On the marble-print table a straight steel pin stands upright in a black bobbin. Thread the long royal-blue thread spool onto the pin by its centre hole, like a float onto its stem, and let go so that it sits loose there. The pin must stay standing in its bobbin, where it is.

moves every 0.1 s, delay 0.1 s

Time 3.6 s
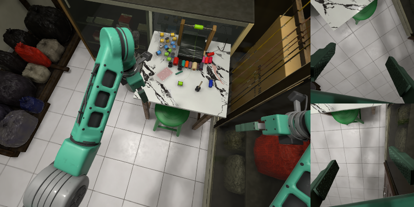C569 R584625274489599513599512495104e554602188 L485638318513599499546493412104e445601234

hold
B501499505
B505496517
B511493533
B517490549
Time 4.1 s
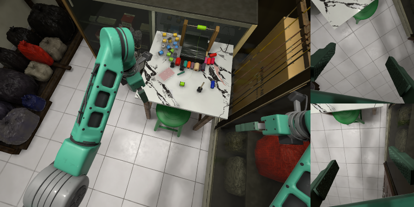C569 R584625274489599513599512495104e554602189 L485638318513599499546493412104e445600234

B521488560
B523486569
B524486572
B523486570
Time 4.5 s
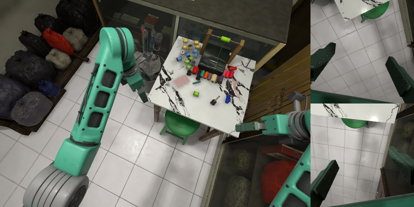C569 R584625274489599512599512495104e554601189 L485638318514599499546493412104e445601234

B521487565
B518489555
B514492542
B509495526
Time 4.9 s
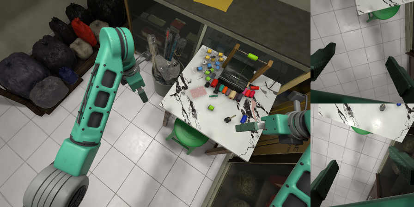C569 R584625275489599512599512495104e554601188 L485638319514599499546493412104e445601234

hold
hold
hold
hold
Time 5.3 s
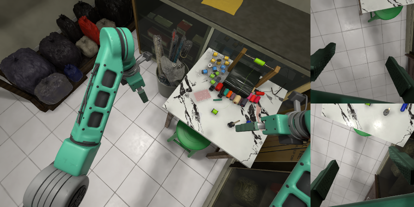C569 R584625274489599513599512495104e554601189 L485638318513599499546493412104e445601234

hold
hold
hold
R500501500 L500501500
R500505500e500505500 L500505500e500505500
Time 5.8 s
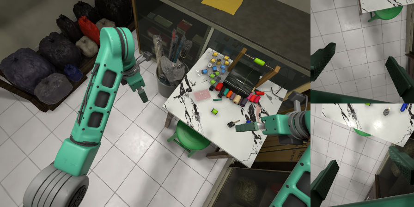C569 R584625274489599513599512495104e554602188 L485638318513599499546493412104e445601234

R500510500e500510500 L500510500e500510500
R500514500e500514500 L500515500e500515500
R500517500e500518500 L500517500e500518500
R500522500e500522500 L500522500e500521500
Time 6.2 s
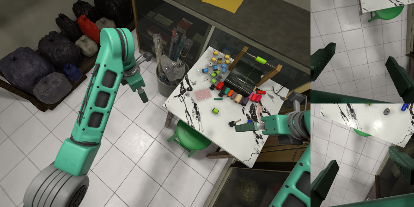C569 R584625274489599513599512495104e554602188 L485638319513599499546493412104e445601234

R500526500e500525499 L500526500e500524499
R500528500e500526499 L500528500e500525499
R500527500e500525499 L500526500e500525499
R500525500e500524500 L500525499e500524500
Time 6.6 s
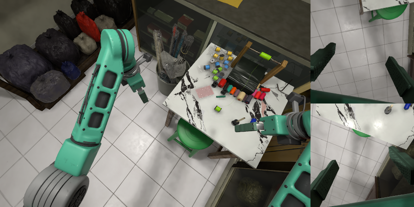C569 R584627274489599513599512495104e554602188 L485640319513599499546493412104e445601233

R500523500e500523500 L500523500e500524500
R500523500e500524500 L500523500e500524500
R500523500e500524500 L500522500e500523500
R500523500e500524500 L500523500e500523500
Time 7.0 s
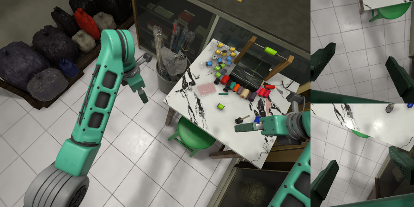C569 R584626275489599513599512495104e554602188 L485639318513599499546493412104e445601233

R500524500e500523500 L500524500e500524500
R500523500e500523500 L500524500e500524500
R500524500e500524500 L500524500e500524500
R500524500e500524500 L500524500e500524500
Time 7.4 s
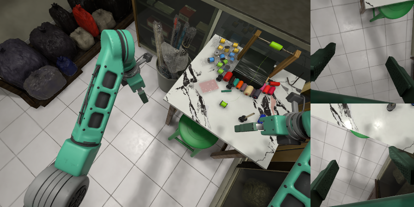C569 R584627274489599513599512495104e554603188 L485640319513599499546493412104e445601233

R500524500e500524500 L500524500e500524500
R500524500e500524500 L500524500e500524500
R500524500e500524500 L500523500e500524500
R500522500e500523500 L500522500e500523500
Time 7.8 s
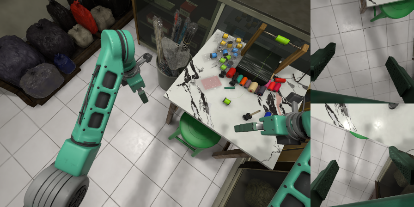C569 R584627274489599513599512495104e554603188 L485640318513599499546493412104e445601233

R500522500e500522500 L500522500e500522500
R500522500e500522500 L500522500e500522500
R500523500e500522500 L500523500e500522500
R500522500e500522500 L500522500e500522500
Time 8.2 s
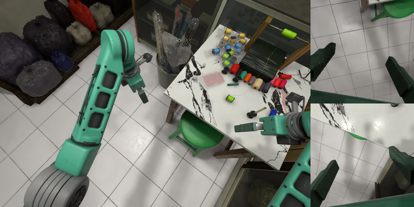C569 R584627274489599513599512495104e554603188 L485640318513599499546493412104e445601233

R500521500e500522500 L500521500e500522500
R500522500e500522500 L500522500e500522500
R500521500e500522500 L500522500e500522500
R500520500e500521500 L500521500e500521500
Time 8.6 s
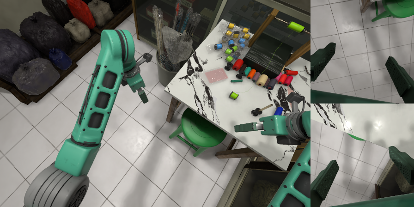C569 R584627274489599513599512495104e554603188 L485640318513599499546493412104e445601233

R500517500e500519501 L500517500e500519500
R500513500e500515501 L500513500e501517501
R500509500e500510500 L500508500e501512501
L500504500e500506501
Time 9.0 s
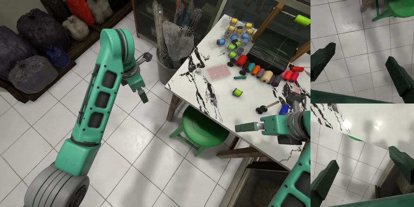C569 R584625274489599513599512495104e554602188 L485639318513599499546493412104e445601234

hold
hold
hold
R513502502501504496460
R527504504503508492460
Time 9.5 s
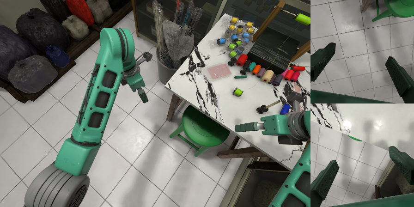C569 R584625274489599513599511495104e554603189 L485638318513599499546493412104e445601234

R543504508507513488460
R553503511511517485500
R559501514516520484500
R559499516520521485460
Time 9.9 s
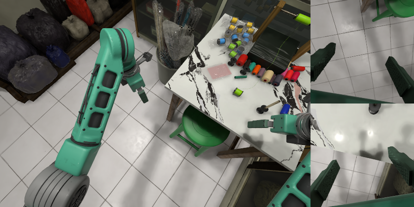C569 R603627278510597524597496475092e556611189 L485639318513599499546493412104e445601234

R554496517523520487460
R548493516523518490463
R537492513521514493500
R529492510518511495500
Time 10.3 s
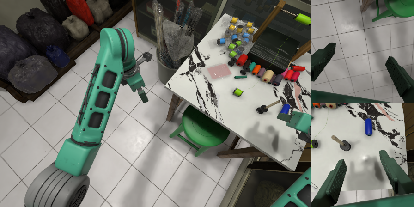C569 R624625284534583545586493449057e556619187 L485639318513599499546493412104e445601234

R520494507514508497500
R513496505510506498500
R507498503506503499500
hold
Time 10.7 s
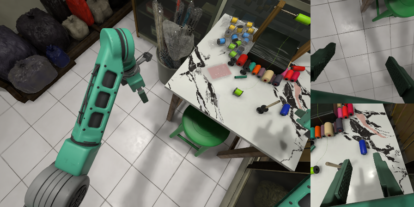C569 R631623287542573554579500439042e555621185 L485639318513599499546493412104e445601234

hold
hold
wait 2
R500501499
hold
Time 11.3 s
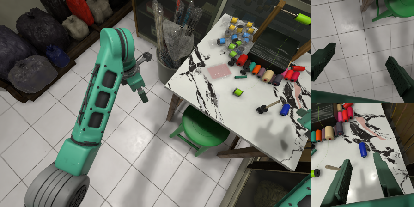C569 R632623287542572555579500439042e555621185 L485639318513599499546493412104e445601234

hold
hold
R502509504
R504518508
R506528512
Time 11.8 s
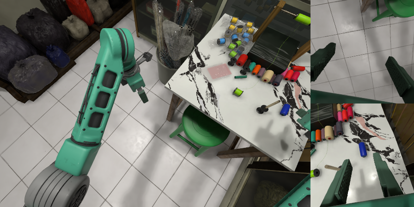C569 R632625288542572555579500439042e555622185 L485639318513599499546493412104e445602234

R508531515500500499500
R509534516
R509530516
R508524513
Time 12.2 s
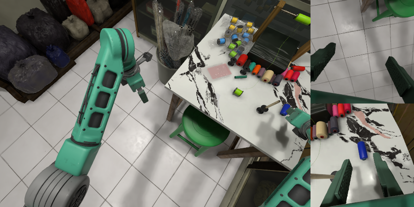C569 R635638294542572555579500439042e557624187 L485639318513599499546493412104e445602234

R507519511
R506514508
R504509506
R502504503
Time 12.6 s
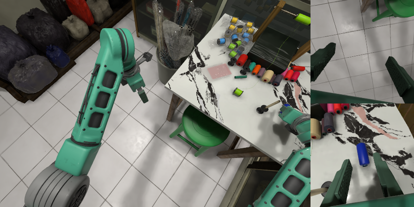C569 R638645298543572555579500439042e558624189 L485639318513599499546493412104e445602234

hold
R500500500
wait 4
R500499500
hold
hold
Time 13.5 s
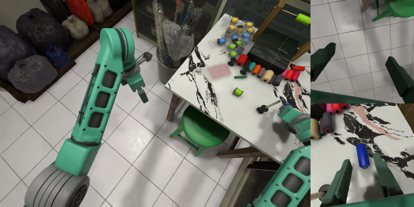C569 R638646299543572555579500439042e558624189 L485639318513599499546493412104e445601234

hold
R505507505
R509513510
R510516512
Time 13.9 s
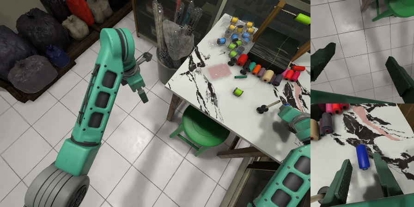C569 R640649300543572555579500439042e560624191 L485639318513599499546493412104e445601234

R508512511
R506510507
R504507504
R502504502
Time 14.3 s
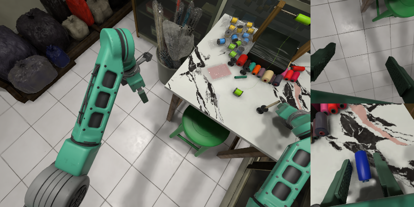C569 R643653304543572555579500439042e562624193 L485639318513599499546493412104e445602234

hold
hold
R500500500500500500460
R500500500500500500460
R500500500500500500460
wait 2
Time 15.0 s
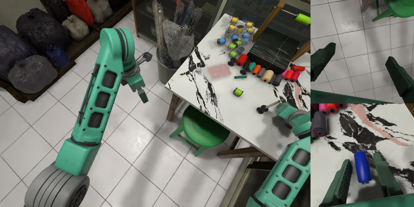C569 R643653304543572555579500439040e562624194 L485639318513599499546493412104e445602234

R500499500500500500464
hold
hold
hold
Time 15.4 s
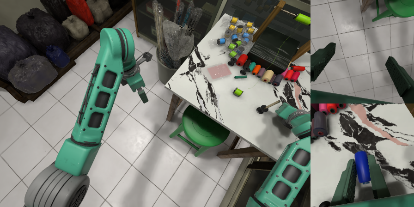C569 R643653304543572555579500439023e562623194 L485639318513599499546493412104e445602234

hold
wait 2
R500493500
R500485500
R500474501
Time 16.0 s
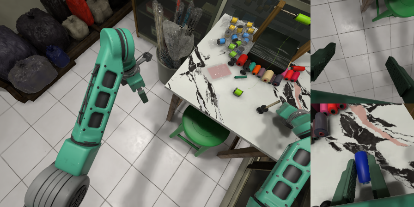C569 R643650304543572555579500439023e562623194 L485639318513599499546493412104e445601234

R499467501501501502500
R497459500506510508500
R495456500512520516500
R492461500515526521500
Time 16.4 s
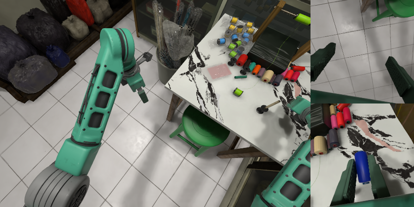C569 R642635304542572555569514429023e563621196 L485639318513599499546493412104e445601234

R490468501517528524500
R487476501518529525500
R485481501519529525500
R484486500519529525500
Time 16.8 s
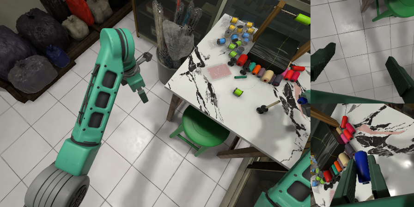C569 R637623304540571557526551418023e563619198 L485639318513599499546493412104e445601234

R483488500518529526500
R482491501518529527500
R480492502518528527500
R479495501518528527500
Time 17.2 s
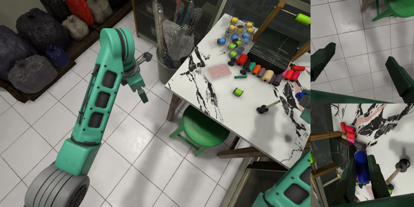C569 R630619305538571560472570435023e562620197 L485639318513599499546493412104e445601234

R478496500517528527500
R477499500517528527500
R477499500516528527500
R478502500515526525500
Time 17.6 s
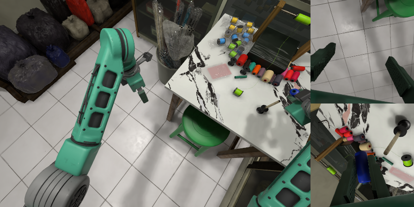C569 R620618305535570562427562472023e559622194 L485639318513599499546493412104e445601234

R480503500513524523500
R484505500511520520500
R488505500508516515500
R493507499505509509500
